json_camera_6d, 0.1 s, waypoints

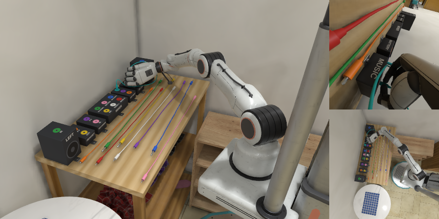R -218 -173 1573, -80 3 60, -52 47 -71, 0, tips 25 55 154, 26 83 155, 9 61 97, -14 58 87, -30 57 77. Base. Camera 1620, 1 -84 -55
{"arm": {"position": [-0.218, -0.173, 1.573], "rotation": [0.304, 0.882, 0.360, -0.519, 0.471, -0.714], "gripper": 0.000, "thumb": [0.025, 0.055, 0.154], "index": [0.026, 0.083, 0.155], "middle": [0.009, 0.061, 0.097], "ring": [-0.014, 0.058, 0.087], "little": [-0.030, 0.057, 0.077]}, "base": [0.000, 0.000, 0.000]}

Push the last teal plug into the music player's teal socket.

{"arm": {"position": [-0.218, -0.174, 1.574], "rotation": [0.308, 0.884, 0.351, -0.521, 0.466, -0.715], "gripper": 0.010, "thumb": [0.024, 0.042, 0.155], "index": [0.024, 0.090, 0.156], "middle": [0.009, 0.062, 0.103], "ring": [-0.014, 0.058, 0.089], "little": [-0.030, 0.056, 0.081]}, "base": [0.000, 0.000, 0.000]}
